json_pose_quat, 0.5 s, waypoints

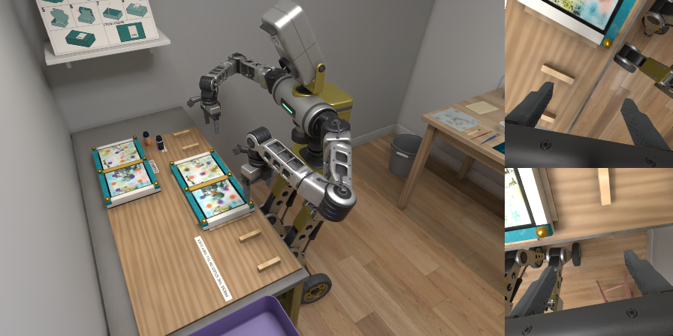R 329 -309 133, 0 0 -100, 17 -99 0, 88. L 321 212 181, 0 -1 -100, -94 -33 0, 88. Base. Camera 643 959 944, -29 -72 -63, -92 38 -1
{"right": {"position": [0.329, -0.309, 0.133], "rotation": [0.000, -0.996, -0.086, 0.000], "gripper": 0.088}, "left": {"position": [0.321, 0.212, 0.181], "rotation": [0.002, 0.817, -0.577, 0.004], "gripper": 0.088}, "base": [0.000, 0.000, 0.000]}

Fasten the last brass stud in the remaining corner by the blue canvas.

{"left": {"position": [0.321, 0.214, 0.182], "rotation": [0.001, 0.817, -0.577, 0.002]}}
